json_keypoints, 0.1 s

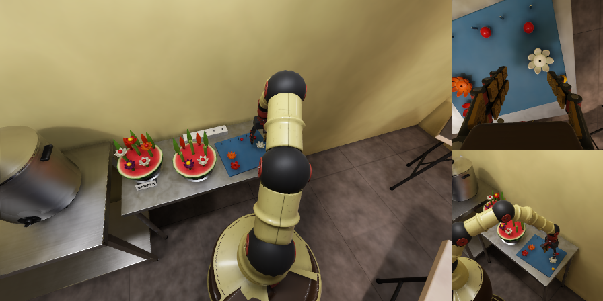R 504 -460 100, 0 1 -100, -50 -86 0, 70. Camera 37 141 983, 47 -36 -80, -60 -80 0
{"arm": {"points": [503.5, -460.6, 219.8, 526.3, -421.0, 100.0, 480.8, -498.9, 99.6]}}

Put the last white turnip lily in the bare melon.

{"arm": {"points": [499.9, -488.9, 193.2, 523.3, -450.7, 73.1, 477.0, -528.2, 73.4]}}
